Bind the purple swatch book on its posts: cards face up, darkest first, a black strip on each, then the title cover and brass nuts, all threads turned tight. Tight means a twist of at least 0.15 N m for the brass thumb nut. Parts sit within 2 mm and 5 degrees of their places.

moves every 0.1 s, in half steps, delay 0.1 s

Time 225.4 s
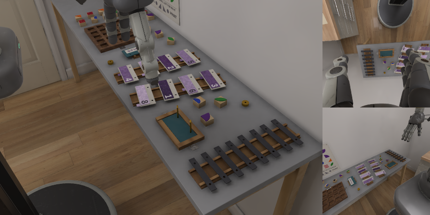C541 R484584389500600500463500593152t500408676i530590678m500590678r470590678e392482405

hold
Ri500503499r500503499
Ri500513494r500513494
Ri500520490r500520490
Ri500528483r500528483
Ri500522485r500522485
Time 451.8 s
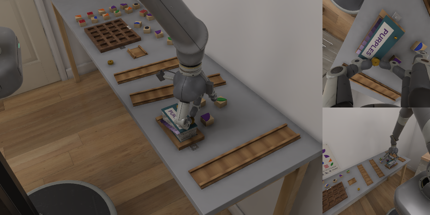C541 R514664421500600500557500582016t500478658i530609669m500517660r470613666e450519421

R500500500500566500500r500492505
R501500498500566500500i500503498r500492505
R500500500500564500500r500492505
R500500500500564500500r500493504
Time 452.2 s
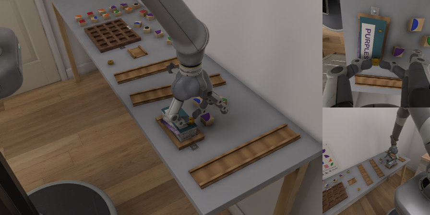C541 R514664420500600500590500544016t500478658i530603673m500517660r470604672e450519427

R500502500500566500500
R500502500500566500500
R500500500500564500500
R498500499500564500500
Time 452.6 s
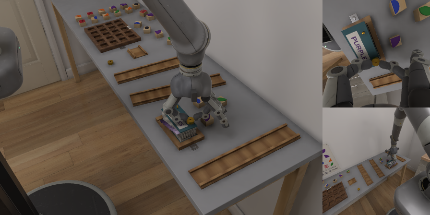C541 R514664420500600500600500495016t500478658i530604673m500517660r470598675e450520433

R498500499500566500500
R498500499500566500500
R498500499500566500500e498508536
R498502499498566499500
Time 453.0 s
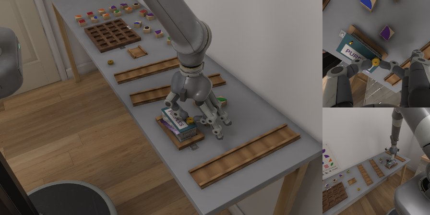C541 R514664420499600500585501447016t500478658i530604673m500517660r470598675e450522439

R498502499498566499500
R498500499500566500500
R498500499500566500500
R497502501500566500500
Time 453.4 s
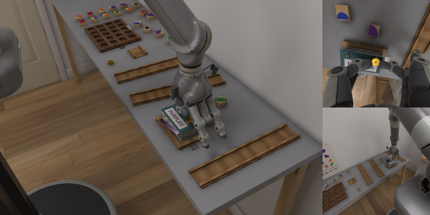C541 R514664420500600500543500410016t500478658i530605673m500517660r470598675e450524446

R497502501500564500500
R497502501500564500500
R497500501498566499500
R497500501498566499500
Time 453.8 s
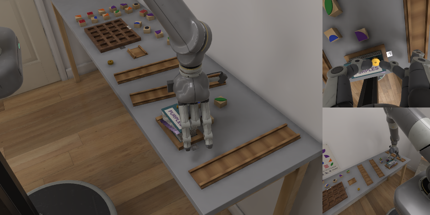C541 R514664420500600500502500400016t500478658i530605673m500517660r470598675e449527452

R497500501500546500500
R499500502500520500500
hold
hold
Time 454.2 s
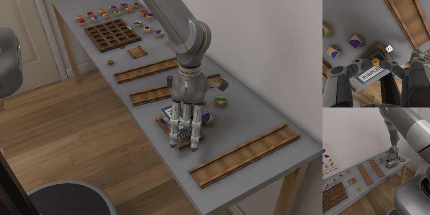C541 R514664420500600500474500403016t500478658i530605672m500518660r470598675e449528455

hold
hold
hold
hold
R497500501500518500500
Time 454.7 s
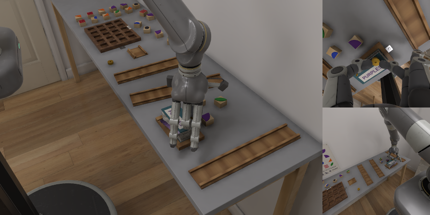C541 R514664420500600500474500403016t500478658i530605672m500517660r470598675e449528455

R497500501500538500500
R497502501500546500500
R499502502500544500500
R499500502500526500500
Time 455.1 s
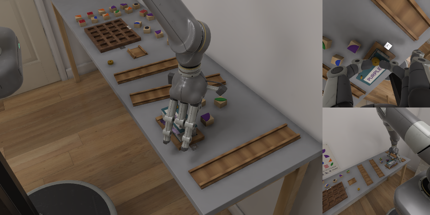C541 R514664420500600500446500416016t500478658i530605672m500518660r470598675e449531459

R499500502500510500500
hold
hold
hold
R499502502500520500500
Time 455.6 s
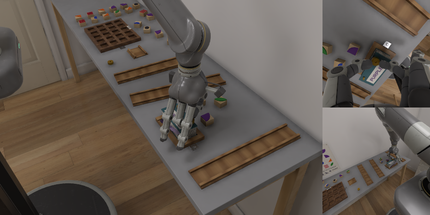C541 R513664420500600500443500418016t500478658i530605672m500518660r470598675e449531460

R499502502500540500500
R499502502500546500500
R500502500500544500500
R500502500500530500500
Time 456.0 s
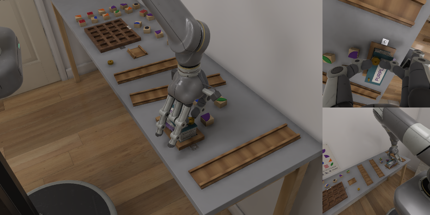C541 R513664420500600500421500438016t500478658i530605672m500518660r470598675e448534463

hold
hold
hold
hold
R501500498500504500500t500508496i500502499m500487494
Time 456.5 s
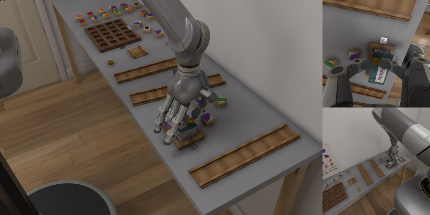C541 R513664420500600500418500442016t500478658i530605672m500518660r470598675e448534464

R501500498500506500500t500499500i500501500m500499500
R501502498500502500500t500498500m500501500
R501502498500490500500t500497500m500503500
R501500498500458500500t500496500m500505500
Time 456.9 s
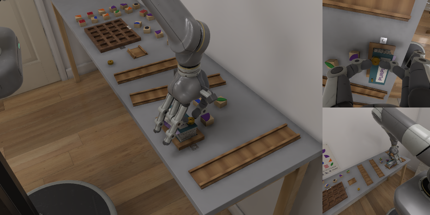C541 R513664420500600500419500441018t500477658i530605672m500518661r470598675e448534464

R501498498500428500500t500495500i500507495m500507500r500509495
R501500498500416500500r500516490
R501500498500412500500t500498500i500514490r500516490
R502500501500412500500i500512492r500515490
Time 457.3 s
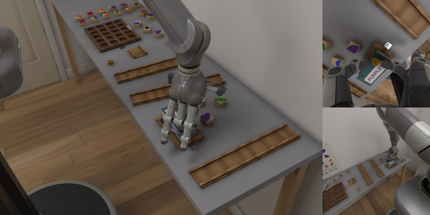C541 R513664420500600500467500406029t500472658i530609670m500525661r470611667e449529456

R502498501500420500500r500512491
R500498500500450500500i500510492r500509493
Rt500501500i500508493
Rr500502498
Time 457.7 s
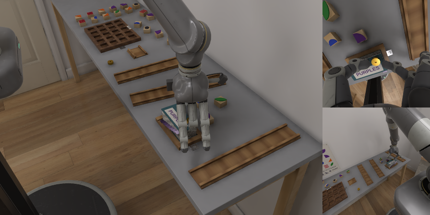C541 R514664420500600500506500400029t500472658i530622660m500525661r470623659e449526451

R500500500r500502498
Rt500504500m500495500
Rt500505500i500501499m500494500
hold
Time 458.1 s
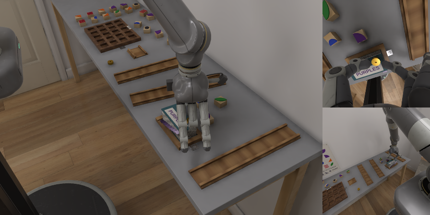C541 R514664420500600500505500400021t500476658i530624657m500521661r470622659e449526451

Rt500504500m500494500
Rt500503500m500494500
Rt500503500m500494500
Rt500501498i500499501m500495497r500502498
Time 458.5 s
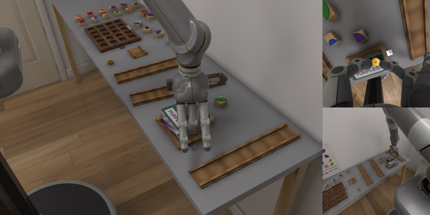C541 R514664420500600500505500400016t500478659i530625657m500517662r470622659e449526451

Rt500506495i500494505m500487492r500499501
Rt500512492i500493506m500480486r500495504
Rt500514492i500492506m500478486r500492506
R500500500500502500500t500515492i500492506m500476486r500491507
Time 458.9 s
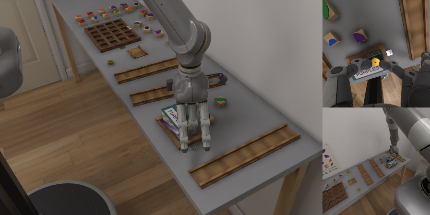C541 R514664420500600500505500400016t500477658i530618662m500517661r470617663e449526451

R500500500500518500500i500492506r500492506
R499500502500536500500i500492505r500492505
R499500502500546500500i500492505m500476485r500494504
R499500502500544500500i500492505r500495503
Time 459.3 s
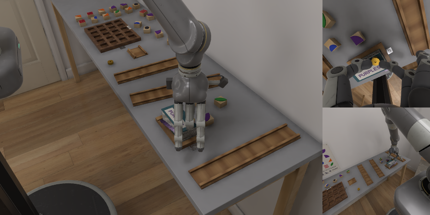C541 R513664419500600500483500401016t500477659i530608669m500517661r470607670e449527454

R499502502500528500500i500492505r500494503
Ri500492505r500496502
R502502501i500492504r500496502
Rr500495502
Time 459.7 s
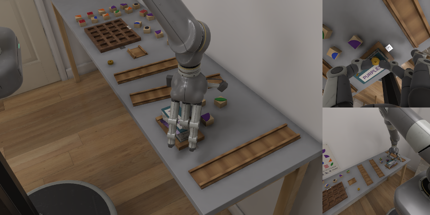C541 R513664420500600500471500404016t500477659i530599674m500517661r470602673e449528455

hold
Ri500497501r500496502
Rr500496502
hold
Rt500512493m500481489r500498501
R502502501500504500500t500504498i500501500m500493497r500501499
R502502501500508500500t500499500m500501500r500502499
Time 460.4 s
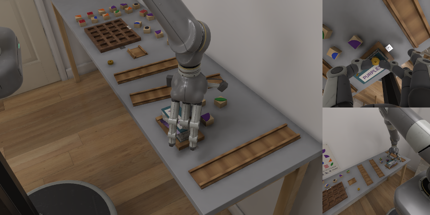C541 R513664420500600500471500404016t500477659i530594676m500517661r470595676e449528455

R502502501500502500500t500498500m500502500
R502502501500490500500t500496500m500504500
R500500500500458500500t500495500m500505500
R501498498500432500500i500514492m500508500r500514492
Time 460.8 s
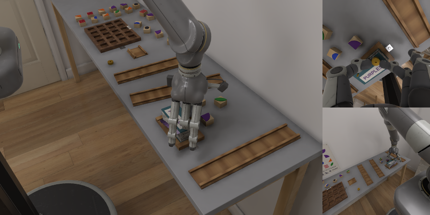C541 R514664420500600500476500403021t500475659i530595676m500520661r470597675e449528454

R501498498500450500500i500518489m500505499r500519489
Ri500519488r500519488
Ri500517488r500515489
Ri500512491r500510492
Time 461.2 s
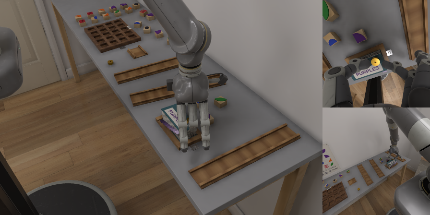C541 R514664420500600500505500400030t500472658i530616664m500525660r470617663e449526451

Rt500506500i500509493m500496500r500507494
Rm500495500
Rm500495500
Rt500504500m500495500
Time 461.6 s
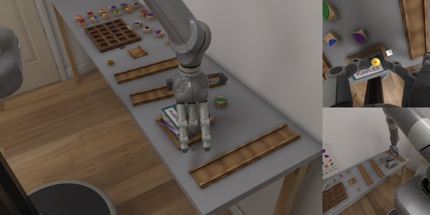C541 R514664420500600500505500400022t500476658i530625657m500522660r470624658e449526451

Rm500495500
Rt500498499m500495500
Rt500497499m500495500
Rt500504497i500497503m500493496r500498502
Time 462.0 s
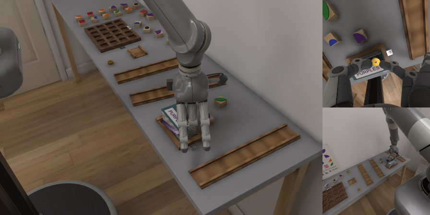C541 R514664420500600500505500400017t500477658i530625656m500517661r470624657e449526451

Rt500511495i500493506m500485491r500493506
Rt500515492i500493506m500479486
R499500502500502500500i500492506r500492506
R499502502500518500500t500516492i500492506m500477486r500492506
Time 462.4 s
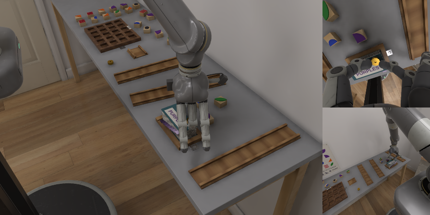C541 R514664420500600500504500400016t500477658i530619662m500517661r470619662e449526451

R499502502500536500500i500492506r500492506
R499500502500544500500i500492505r500492505
R499502502500544500500i500492505r500492505
R500502500500530500500i500492505m500476485r500492505
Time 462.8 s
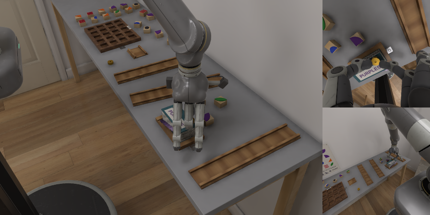C541 R513664420500600500479500402016t500478659i530609669m500517661r470609669e449528454

Ri500492505r500492505
R502502501i500492504r500493504
hold
hold
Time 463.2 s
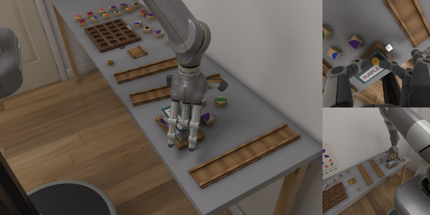C541 R513664420500600500471500404016t500478659i530599674m500517661r470600674e449528455

Ri500496501r500498501
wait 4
Rt500509496m500486493
Rt500501500m500498500
Rt500499500m500501500
Rt500497500m500503500
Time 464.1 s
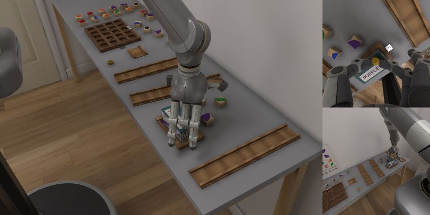C541 R513664420500600500471500404017t500477659i530594676m500517661r470598675e449528455

Rt500495500m500504500
Rt500493500i500507497m500508500r500506497
Rt500495499i500515492m500508499r500515491
Ri500521488m500505499r500520487
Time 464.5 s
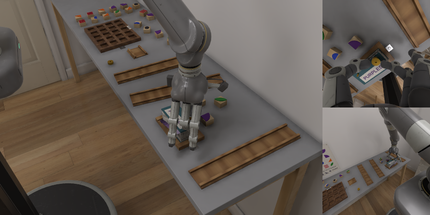C541 R513664420500600500470500404029t500472659i530601673m500524661r470604673e449528455

Rt500499499i500519488r500518487
Ri500515489r500513490
R500490500i500510493r500508494
R500470500t500501500i500506495r500504496
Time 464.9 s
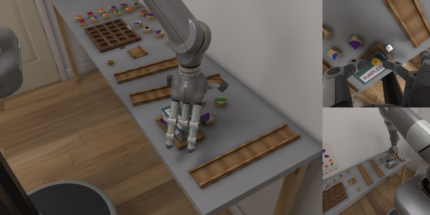C541 R514663420500600500470500404032t500471658i530621660m500526660r470623659e449528455

R490458513500484500500
R469460538500454500500r500502498
R453474563500426500500i500501499r500503497
R443488576499412502500r500503497
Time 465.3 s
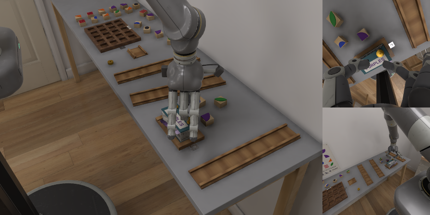C541 R508655427501600500502500400031t500471658i530624657m500526660r470621661e442518456

R440498581499408502500r500503497
R439502583502408501500r500503497
R436502584502406501500r500503497
R437502582499406502500
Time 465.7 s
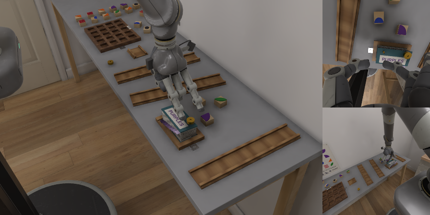C541 R495655446501600500568500426031t500471658i530625657m500526660r470618663e433509456

R439502583499408502500r500506494
R439502583501408503500
R437502582502408501500
R437502582500408500500
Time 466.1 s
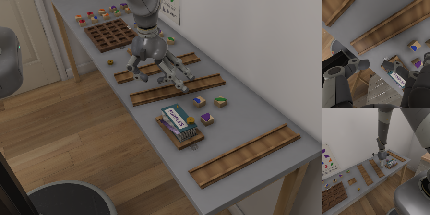C541 R481656464500600500599500490031t500471658i530625657m500526660r470619662e427504457

R438502585500408500500e476490518
R438502585501408503500
R437502582501408503500
R438502580500408500500
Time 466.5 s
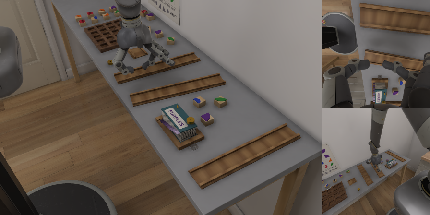C541 R466656485500600500576500565031t500471658i530625657m500526660r470619662e422502460

R439502583500406500500
R439502583500408500500
R440502581501408503500
R438502580501408503500
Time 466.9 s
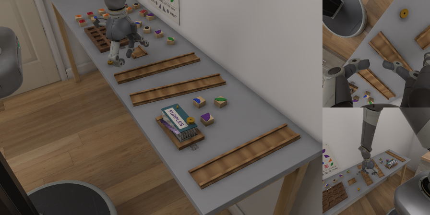C541 R454657501500600500523500597031t500471658i530625657m500526660r470619662e419503465

R437502582500408500500
R438502585500408500500
R440508581502408501500
R444520574502410501500
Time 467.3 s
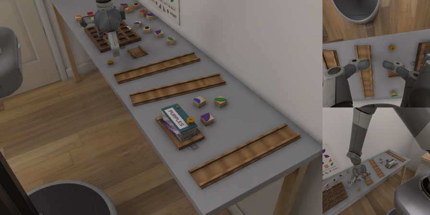C541 R439658522500600500445500584031t500471658i530625657m500526660r470619662e418506471

R455534559502420501500
R471548539500434500500
R487548518500454500500
R498536503502480501500
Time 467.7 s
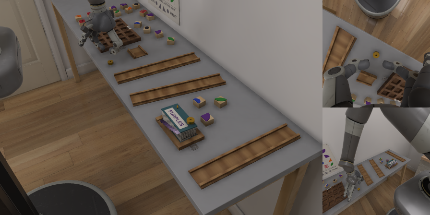C541 R434667529500600499415501553031t500471658i530625657m500526660r470619662e422514478

R501520498
R501508498
hold
hold
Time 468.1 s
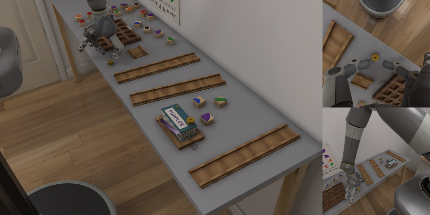C541 R434670529500600500415500552031t500471658i530625657m500526660r470619662e423516479

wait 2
R503520499
R503538499
R503540499
R500528500
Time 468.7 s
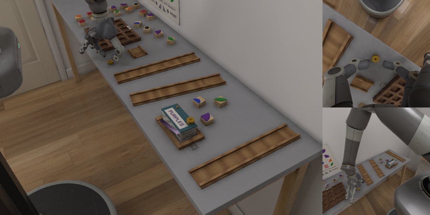C541 R435675529500600500415500552031t500471658i530625657m500526660r470619662e424521482

R498512499
R500502500
hold
hold
Rt500504500m500496500
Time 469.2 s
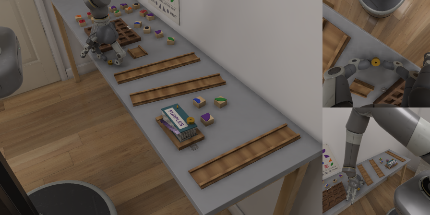C541 R435677529500600500415500552031t500472658i530625657m500526660r470619662e425522483

Rt500505500m500495500
Rm500495500
Rt500503500m500495500
Rt500503500m500495500
Rm500495500
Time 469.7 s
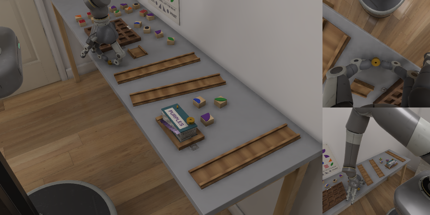C541 R435677529500600500415500552021t500476658i530625657m500520660r470619662e425522483

Rt500503500m500495500
Rt500501500m500498500
Rt500504498i500497503m500492496r500504496
Rt500509494i500494505m500484490r500501499
R500498500t500513492i500493506m500478486r500497502
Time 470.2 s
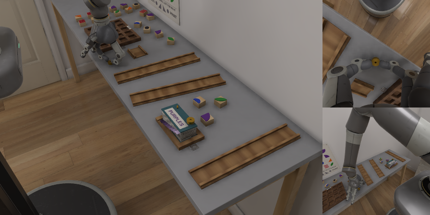C541 R435677529500600500415500552017t500477658i530624658m500517661r470618663e425522483

R500486500i500492506r500495504
R500468500t500515492i500492506m500476486r500495504
R501442498i500492506r500497502
R504422493500504500500i500492505r500498501e481446461
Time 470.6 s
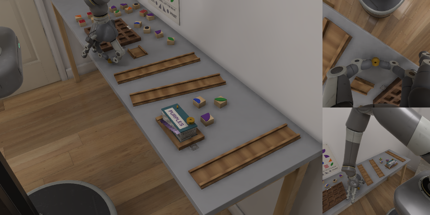C541 R435673529500600500415500552016t500477659i530614665m500517660r470611668e423517479

R520420472500508500500i500492505m500477486r500498501
R538432450500512500500t500516491i500492505r500497502
R556460430499514502500i500492505r500495503
R564486419499514502500i500492505
